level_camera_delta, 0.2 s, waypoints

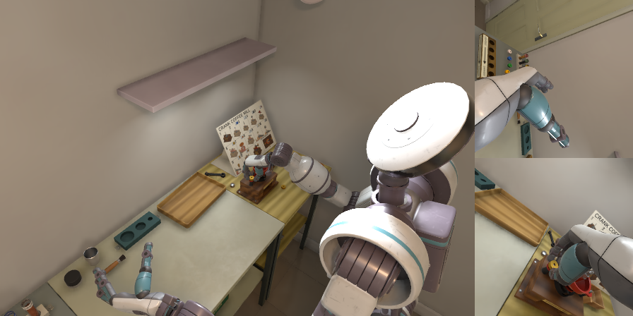R 118 1067 1168, -3 99 13, -81 -10 58, 14, tips 16 40 152, 35 72 154, 8 75 155. L -266 750 476, -40 -11 91, 87 -36 34, 119, tips 21 14 152, 30 -130 154, 6 -130 154. Base. Camera 2001, 3 63 78, 100 -4 0

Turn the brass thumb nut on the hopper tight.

R500500500500500500502t501499500i499502500m501502500 L500500500 B500500500
